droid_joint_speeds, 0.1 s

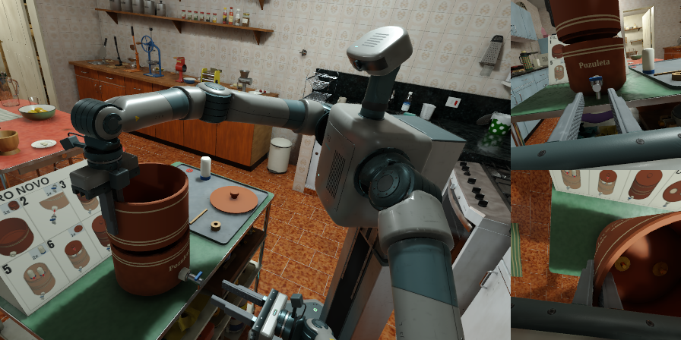R joints 100 -12 -93 46 -79 93 -90, 688 150 1093, -1 0 -100, -53 -85 0, 9. L joints 28 64 -97 129 -85 -56 119, 438 185 900, 85 -52 1, -52 -85 0, 44. Torso joints 745. Base. Camera 473 695 1543, -15 -87 -46, -99 12 10

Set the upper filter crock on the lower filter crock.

[-0.06, 0.05, -0.05, 0.14, -0.04, -0.06, 0.07, 1.00, 0.00, 0.00, 0.00, 0.00, 0.00, 0.00, 0.00, 0.65, 0.000, 0.000, 0.000, 0.00]
